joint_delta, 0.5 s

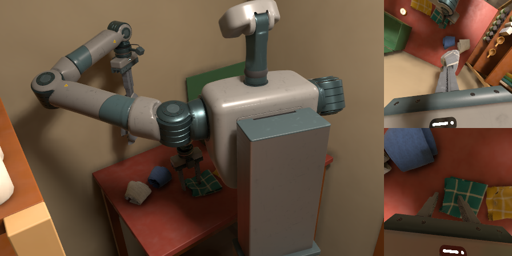R joints 65 -7 -102 99 -116 90 97, 375 156 24, 3 -7 -100, 22 -97 7, 62. L joints 104 58 -81 111 -77 106 -70, 533 346 422, 3 1 -100, -82 57 -2, 2. Torso joints 794. Base. Camera -766 358 980, 85 -17 -50, -24 -97 -7

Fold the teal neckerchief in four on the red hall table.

R491508493494494489490497 L500500500500500500500504 B500500500
